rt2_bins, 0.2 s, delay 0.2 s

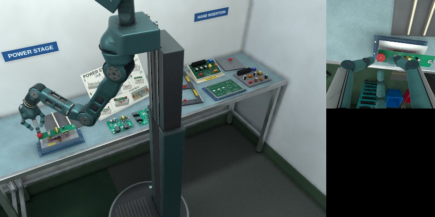R 498 -274 153, 0 0 -100, -95 30 0, 36, tips 0 -26 152, 23 13 152, -23 13 152. Base. Camera 271 981 1145, -28 -73 -62, -93 37 -1

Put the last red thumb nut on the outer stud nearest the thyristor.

0 128 128 128 128 128 128 193 128 128 128 128 128 128 128 128 128 117 128 129
